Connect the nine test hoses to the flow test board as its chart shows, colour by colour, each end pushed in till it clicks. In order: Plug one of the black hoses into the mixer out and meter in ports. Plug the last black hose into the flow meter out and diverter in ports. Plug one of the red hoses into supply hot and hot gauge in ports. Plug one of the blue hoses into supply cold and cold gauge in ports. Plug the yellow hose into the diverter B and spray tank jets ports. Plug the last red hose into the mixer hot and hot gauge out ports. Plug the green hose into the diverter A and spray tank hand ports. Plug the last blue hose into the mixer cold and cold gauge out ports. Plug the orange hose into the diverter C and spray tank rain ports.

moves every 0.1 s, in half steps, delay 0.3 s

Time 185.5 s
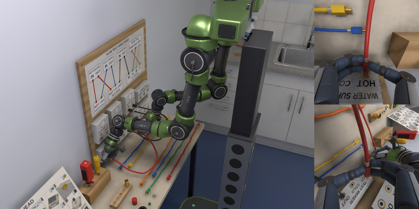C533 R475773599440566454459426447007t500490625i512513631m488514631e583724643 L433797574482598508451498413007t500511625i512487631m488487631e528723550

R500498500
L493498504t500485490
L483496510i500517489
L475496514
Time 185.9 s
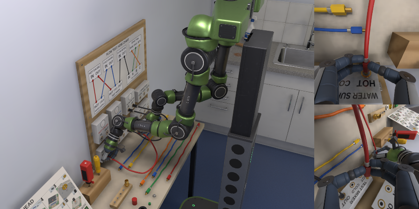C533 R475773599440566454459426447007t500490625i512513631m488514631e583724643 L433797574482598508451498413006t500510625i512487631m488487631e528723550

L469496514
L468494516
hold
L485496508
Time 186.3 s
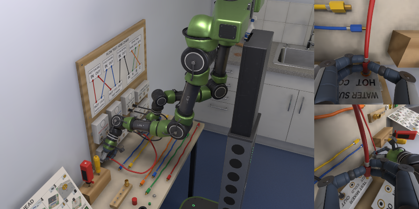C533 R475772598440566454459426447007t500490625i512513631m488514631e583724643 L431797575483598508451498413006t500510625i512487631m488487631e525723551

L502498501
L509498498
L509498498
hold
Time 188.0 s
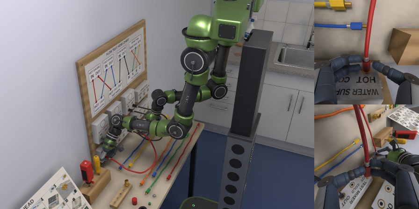C533 R475772599440566454459426447007t500490625i512513631m488514631e583724643 L431795575482598508451498413026t500523630i512480630m488480630e526723551

R446486455515488492500 L544434434517478499500t500499500i500501500
R426480439522484490500 L539434415521472498500
R411476427527480487500 L525432405524468495500
R406474423529478487500t500512493i500486491m500485491 L514432400527466493500
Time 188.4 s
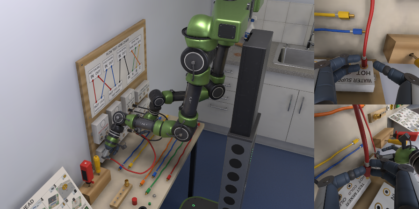C533 R471772595443569455460429442007t500490625i512513631m488514631e576724640 L437786569482598511456502410025t500522629i512479631m488480630e535724546

R404472421529478485500t500514491i500484490m500484490 L511432397528468496500
R408470422529478485500t500515490i500483489m500482489 L517432399527468501500
R418468424529480487500 L531434405524470505500
R432468433526480491500 L543442416521472508500
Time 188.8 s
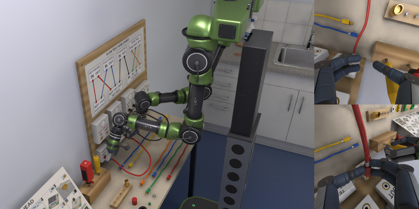C533 R455769583454580460463442427007t500490625i512513631m488514631e553716628 L439775553481596523474518405024t500521629i512480631m488480630e540724544

R452474451519486493500 L544456440516478509500
R472480467512490495500 L536470462510486507500
R487488486507496498500 L521484483505492504500
Rt500513492i500485491m500485490 L510492495
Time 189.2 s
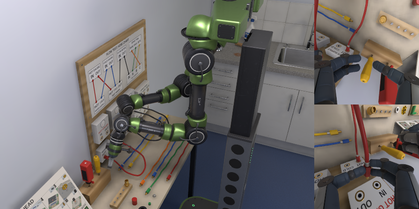C533 R442764571464588468468456416007t500490625i512513631m488514632e533702615 L444765538474591532488530405024t500521629i512480631m488480630e546724544

R500498500t500510495i500488493m500487492
hold
hold
hold
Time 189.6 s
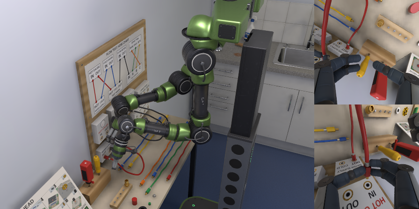C533 R440763570465589470469459414007t500490625i512513631m488514632e530698612 L447763536471590533491532406024t500521629i512480631m488480630e549724544

hold
L504498501
R505496504
L504498501
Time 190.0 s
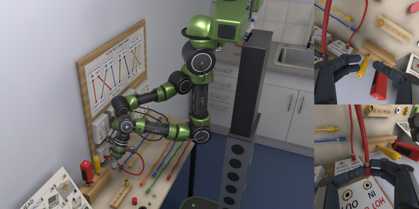C533 R440763569465589470469459414007t500490625i512513631m488514632e530698612 L447763536471590533491532406024t500521629i512480631m488480630e549724544

hold
hold
L504498501
hold
hold
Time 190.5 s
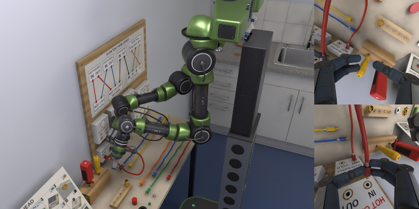C533 R441763569465589470469459414007t500490625i512513631m488514632e530698612 L447763536471590533491532406024t500521629i512480631m488480630e549724544

R487498509498498499500
R473496515499498498500
R463496519
R466496517
R473498515
R477496514
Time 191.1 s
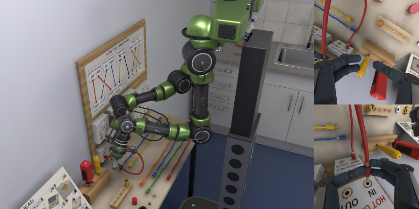C533 R437763571466589470470459414007t500490625i512513631m488514632e527695613 L447763536471590533491532406024t500521629i512480631m488480630e549724544

R485496510
hold
Rt500512493i500486491m500485491
Rt500514491i500484490m500484490
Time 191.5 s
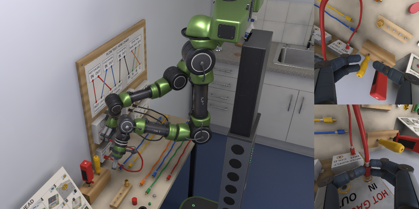C533 R432763573467589469470459414007t500490625i512513631m488514632e522691612 L447763536471590533491532406024t500521629i512480631m488480630e549724544

Rt500516489i500483489m500482488
hold
R494496507
R487496511
